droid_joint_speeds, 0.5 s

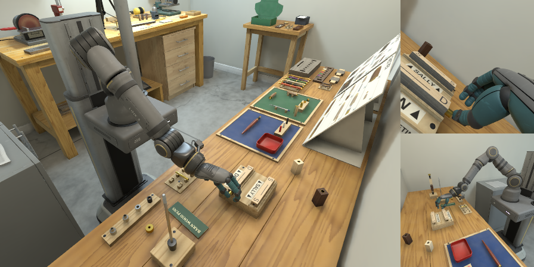R joints 47 43 37 106 -31 -22 4, 623 -69 58, 46 14 -87, 88 1 47, 17, tips 13 25 105, 18 55 105, 4 54 105. Torso joints 505. Base. Camera 807 -415 552, -51 61 -60, 77 63 -1

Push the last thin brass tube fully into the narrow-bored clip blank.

[-0.06, -0.03, -0.03, 0.02, 0.08, -0.02, -0.03, 0.78, 0.000, 0.000, 0.000, 0.000, 0.000, 0.000, 0.000, 0.000, 0.000, 0.000, 0.000, 0.000, 0.000]
